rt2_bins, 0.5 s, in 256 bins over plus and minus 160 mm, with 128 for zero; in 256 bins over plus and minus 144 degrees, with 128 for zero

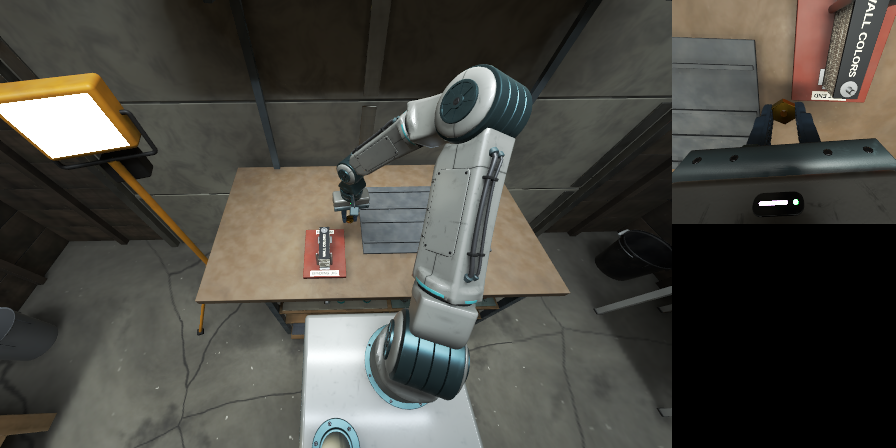R 508 87 126, 1 -1 -100, -11 99 -1, 26. Base. Camera -4 148 795, 59 -2 -81, -3 -100 0

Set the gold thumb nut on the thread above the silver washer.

0 116 187 122 128 128 148 254 128 128 128
